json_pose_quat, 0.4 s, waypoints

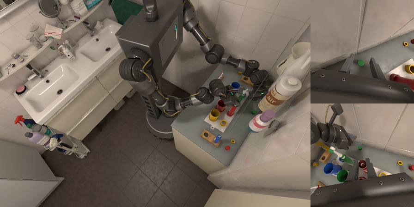R 575 -25 195, 64 25 -73, 37 -93 0, 21. L 719 54 92, 42 -44 -79, -73 -68 -1, 46. Base. Camera 470 -590 1093, -34 34 -88, 87 47 -16
{"right": {"position": [0.575, -0.025, 0.195], "rotation": [0.070, -0.913, -0.174, -0.363], "gripper": 0.021}, "left": {"position": [0.719, 0.054, 0.092], "rotation": [0.126, 0.868, -0.379, 0.295], "gripper": 0.046}, "base": [0.000, 0.000, 0.000]}

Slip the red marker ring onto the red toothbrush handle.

{"right": {"position": [0.576, -0.026, 0.177], "gripper": 0.018}, "left": {"position": [0.715, 0.052, 0.046], "rotation": [0.156, 0.838, -0.422, 0.308]}}
